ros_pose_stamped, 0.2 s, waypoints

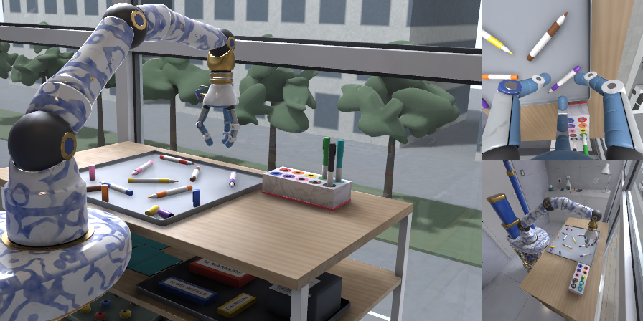R 623 153 886, -3 -5 -100, 85 -53 0, 42, tips 0 -29 146, 25 15 146, -25 14 147. Base. Camera -383 -937 1222, 68 69 -25, 71 -70 2
pose: {position: {x: 0.6228, y: 0.1535, z: 0.8855}, orientation: {x: 0.874, y: 0.485, z: -0.028, w: 0.016}}
gripper: {position: 0.0422}
thumb: {thumb_x: 0.0000, thumb_y: -0.0292, thumb_z: 0.1464}
index: {index_x: 0.0252, index_y: 0.0145, index_z: 0.1461}
middle: {middle_x: -0.0252, middle_y: 0.0144, middle_z: 0.1467}
base: {forward: 0.0000, left: 0.0000, turn_left: 0.000}

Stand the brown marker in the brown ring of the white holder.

pose: {position: {x: 0.6083, y: 0.1957, z: 0.8555}, orientation: {x: 0.925, y: 0.379, z: -0.030, w: 0.012}}
gripper: {position: 0.0419}
thumb: {thumb_x: 0.0000, thumb_y: -0.0289, thumb_z: 0.1464}
index: {index_x: 0.0243, index_y: 0.0140, index_z: 0.1463}
middle: {middle_x: -0.0249, middle_y: 0.0144, middle_z: 0.1465}
base: {forward: 0.0006, left: 0.0001, turn_left: 0.000}
